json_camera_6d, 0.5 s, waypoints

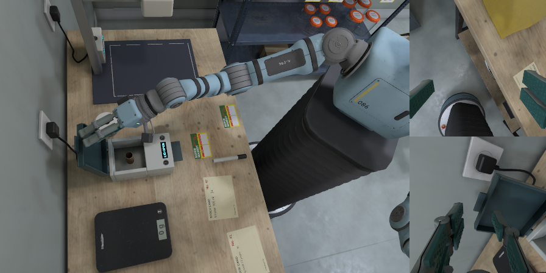R -287 0 687, -87 47 13, 16 3 99, 44. L 393 445 688, -45 52 73, -87 -43 -24, 120. Camera 1800, 17 -41 -90
{"right": {"position": [-0.287, 0.000, 0.687], "rotation": [-0.456, -0.884, 0.101, 0.165, 0.027, 0.986], "gripper": 0.044}, "left": {"position": [0.393, 0.445, 0.688], "rotation": [-0.187, 0.743, -0.643, -0.871, -0.427, -0.241], "gripper": 0.120}}

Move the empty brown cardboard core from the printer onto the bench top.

{"right": {"position": [-0.251, 0.012, 0.731], "rotation": [-0.632, -0.688, -0.357, 0.059, -0.502, 0.863], "gripper": 0.044}, "left": {"position": [0.394, 0.445, 0.688], "rotation": [-0.186, 0.742, -0.644, -0.871, -0.427, -0.241], "gripper": 0.120}}
